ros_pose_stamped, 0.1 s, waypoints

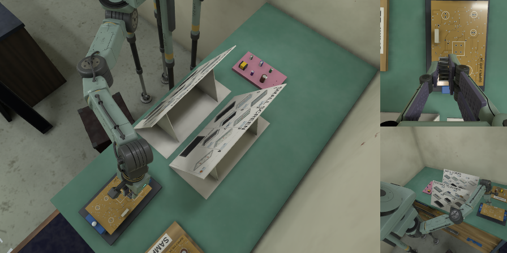R 740 500 112, 31 -2 -95, -6 -100 0, 15. Base. Camera 727 700 925, -33 -21 -92, -59 80 3
pose: {position: {x: 0.7399, y: 0.5002, z: 0.1123}, orientation: {x: 0.987, y: -0.030, z: 0.156, w: 0.006}}
gripper: {position: 0.0149}
base: {forward: 0.0000, left: 0.0000, turn_left: 0.000}

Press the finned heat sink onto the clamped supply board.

pose: {position: {x: 0.7357, y: 0.5024, z: 0.0865}, orientation: {x: 0.988, y: -0.030, z: 0.152, w: 0.007}}
gripper: {position: 0.0000}
base: {forward: 0.0005, left: 0.0000, turn_left: 0.000}
